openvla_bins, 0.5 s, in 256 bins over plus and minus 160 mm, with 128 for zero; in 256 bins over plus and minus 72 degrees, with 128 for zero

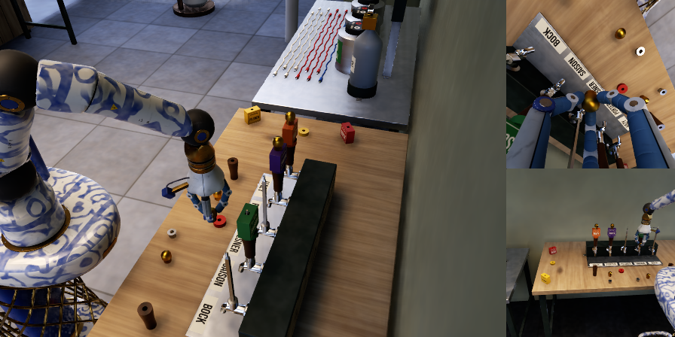R -103 104 1003, 5 75 66, -5 -66 75, 23, tips 0 -19 146, 16 10 146, -18 10 146. Base. Camera 941, -4 -75 -66

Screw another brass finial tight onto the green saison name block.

154 82 59 127 112 114 15 128 128 128 128 128 128 128 128 128 128 128 128
